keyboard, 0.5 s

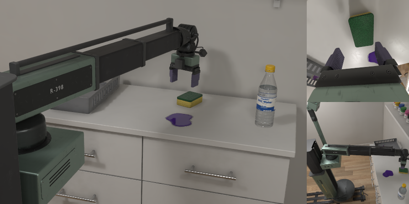R 131 552 1737, 0 100 0, 81 0 -59, 84. Base. Camera 646, 1 35 94, 100 -2 0

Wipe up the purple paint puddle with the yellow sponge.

> d14 s1
